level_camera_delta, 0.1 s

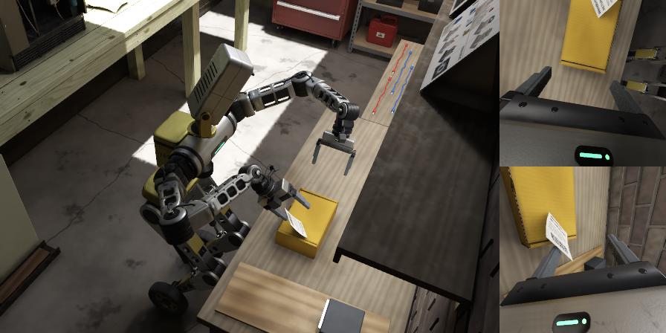R 210 1154 990, 74 66 -12, 65 -75 -9, 88. L 350 1147 1200, -19 91 -38, -90 0 44, 110. Base. Camera 1347, 4 70 72, 100 -5 0

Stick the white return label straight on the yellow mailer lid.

R497509503501490503483 L500500500 B500500500
